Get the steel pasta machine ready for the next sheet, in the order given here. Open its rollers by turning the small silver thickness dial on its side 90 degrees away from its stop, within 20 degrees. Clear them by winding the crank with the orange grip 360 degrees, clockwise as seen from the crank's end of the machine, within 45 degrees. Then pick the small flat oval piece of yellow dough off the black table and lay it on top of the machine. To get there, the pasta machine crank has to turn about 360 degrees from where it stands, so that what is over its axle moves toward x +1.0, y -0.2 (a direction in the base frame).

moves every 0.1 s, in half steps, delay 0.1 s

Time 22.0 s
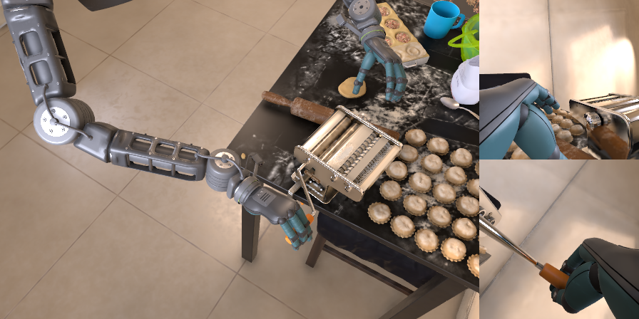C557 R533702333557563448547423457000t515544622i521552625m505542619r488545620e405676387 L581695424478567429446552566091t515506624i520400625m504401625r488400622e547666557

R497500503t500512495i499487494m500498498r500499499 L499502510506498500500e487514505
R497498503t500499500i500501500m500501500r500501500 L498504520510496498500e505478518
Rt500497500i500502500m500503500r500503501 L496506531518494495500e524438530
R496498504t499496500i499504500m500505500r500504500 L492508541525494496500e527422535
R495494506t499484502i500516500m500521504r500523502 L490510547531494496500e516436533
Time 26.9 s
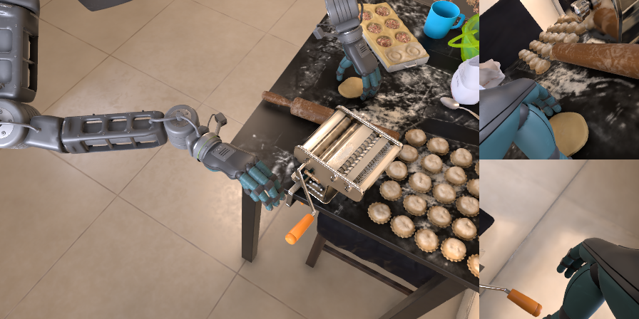C557 R513682347557563448547423458070t515504624i521589625m504589625r487590621e381670380 L578719451500600500434500575076t515498624i521409625m504405625r488405622e547662559

Lt500494500i500506500m500505500r500504500
Lt500495500i500506500m500505500r500504500
Lt500495500i500506500m500505500r500504500
Lt500495500i500505500m500505500r500504500
Li500505500m500505500r500504500
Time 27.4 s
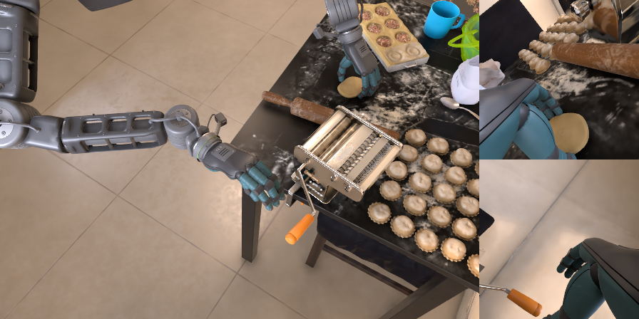C557 R513682347557563448547423458070t515504624i521589625m504589625r487590621e381670380 L578719451500600500434500575062t515491624i521416625m504411625r488411622e547662559

Lt500496500i500505500m500505500r500505500
Lt500496500i500505500m500505500r500505500
Lt500496500i500505500m500505500r500505500
Lt500496500i500505500m500505500r500505500
Lt500501500i500505500m500505500r500505500
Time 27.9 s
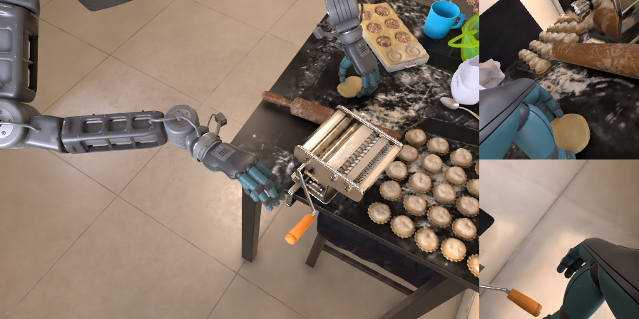C557 R513682347557563448547423458070t515504624i521589625m504589625r487590621e381670380 L578718451500600500434500575053t515487624i521421625m504418625r488418622e547662559

Li499500500m500505500r500505500
Lm500505500r500505500
Lm500505500r500505500
Lm500505500r500505500
Lm500506500r500506500
